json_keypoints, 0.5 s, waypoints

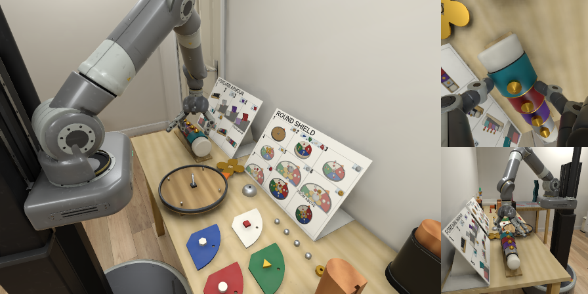R 427 430 121, -3 0 -100, -93 36 3, 70, tips 0 -48 174, 30 124 157, 0 46 176, -30 123 159. Base. Camera 240 -549 657, 25 81 -53, 96 -30 0
{"arm": {"points": [431.1, 429.6, 240.5, 469.5, 413.9, 119.1, 385.2, 446.2, 121.9], "thumb": [0.0, -48.1, 174.1], "index": [30.3, 124.2, 157.2], "middle": [0.0, 45.5, 176.4], "ring": [-30.3, 122.7, 158.8]}, "base": [0.0, 0.0, 0.000]}

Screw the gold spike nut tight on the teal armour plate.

{"arm": {"points": [422.8, 467.4, 337.5, 465.0, 460.5, 216.6, 375.7, 474.4, 218.4], "thumb": [0.0, -47.7, 174.4], "index": [30.3, 124.0, 157.4], "middle": [0.0, 45.4, 176.5], "ring": [-30.3, 124.9, 156.7]}, "base": [-0.2, 0.0, 0.000]}
